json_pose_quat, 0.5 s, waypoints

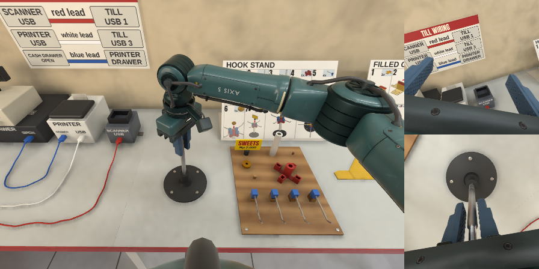R 479 53 165, 1 2 -100, -81 59 0, 19. L 387 362 446, 98 -18 -7, -19 -88 -44, 110. Base. Head 0 42. Camera 113 0 542, 74 0 -67, 0 -100 0
{"right": {"position": [0.479, 0.053, 0.165], "rotation": [0.008, -0.454, 0.891, 0.005], "gripper": 0.019}, "left": {"position": [0.387, 0.362, 0.446], "rotation": [0.093, -0.695, 0.227, -0.676], "gripper": 0.110}, "base": [0.000, 0.000, 0.000], "head": [0.001, 0.733]}

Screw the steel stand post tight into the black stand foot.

{"right": {"position": [0.479, 0.053, 0.166], "rotation": [0.007, -0.427, 0.904, 0.003], "gripper": 0.000}, "base": [-0.001, -0.001, 0.000], "head": [0.003, 0.731]}
